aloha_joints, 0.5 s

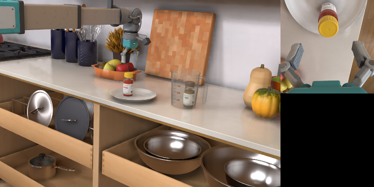R joints -89 205 190 0 -90 89, 65 874 156, 0 0 -100, 0 -100 0, 70. Torso joints 766. Camera 1005 -261 417, -59 77 -26, 78 62 5
[-1.553, 0.205, 0.190, -0.002, -1.575, 1.554, 1.00, 0.766]

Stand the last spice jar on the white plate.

[-1.554, 0.205, 0.190, -0.002, -1.575, 1.555, 1.00, 0.779]
